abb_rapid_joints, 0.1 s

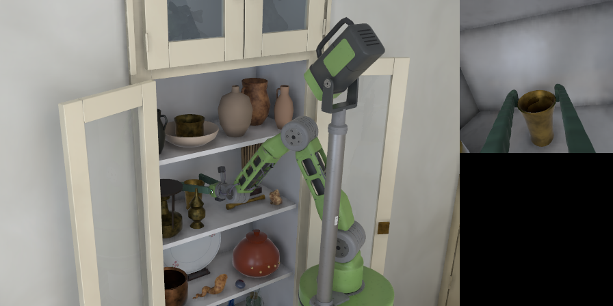R joints -25 22 123 -154 48 166, 785 222 114, 98 10 -18, 10 -99 0, 107. Torso joints 28. Camera -1106 1292 1057, 78 -52 -35, -56 -83 1
MoveAbsJ [-25.1,22.2,123.4,-154.2,47.9,165.6], vmax, fine, tool0;
g_MoveTo 107.4;
Set_torso [27.6];

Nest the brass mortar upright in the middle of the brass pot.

MoveAbsJ [-25.5,19.5,124.0,-152.9,46.3,164.2], vmax, fine, tool0;
g_MoveTo 98.4;
